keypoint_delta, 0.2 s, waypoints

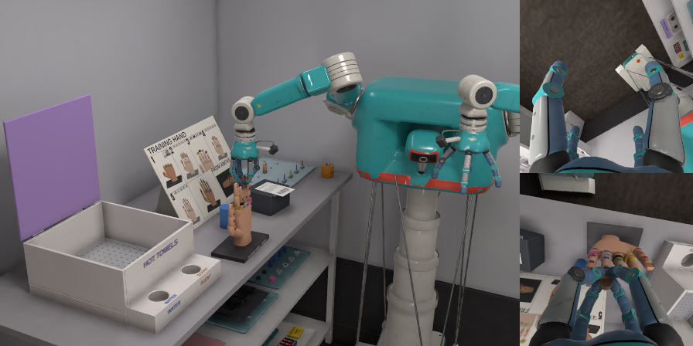R -45 710 1788, -3 100 1, -89 -2 -45, 10, tips 0 -12 122, 11 0 123, 0 12 123, -13 0 122. L 494 573 1451, 0 100 0, -93 0 36, 126, tips 0 73 123, 73 0 123, 0 -73 123, -73 0 123. Base. Camera 921, 0 36 93, 100 0 0

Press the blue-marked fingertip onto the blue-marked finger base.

R499496501492500495510501504t499514492i478500485m498477485r522500487 L500500500499499501499499501 B500500500
